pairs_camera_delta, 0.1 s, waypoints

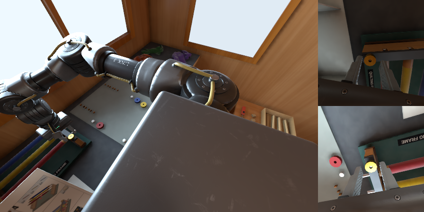R -434 141 597, 0 60 80, -51 69 -52, 37. L -598 376 417, 0 61 79, -70 -57 44, 37. Base. Head -64 53. Camera 705, 0 -61 -80

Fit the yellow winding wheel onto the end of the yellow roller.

R: position x=+16 y=-44 z=-19 rotation rx=+2.9 ry=-4.0 rz=-6.2 | L: position x=+1 y=-15 z=-22 rotation rx=-0.1 ry=-0.2 rz=-0.3 | base forward=+0 left=+0 turn_left=+0.0 | head pan=+0.4 tilt=+0.0
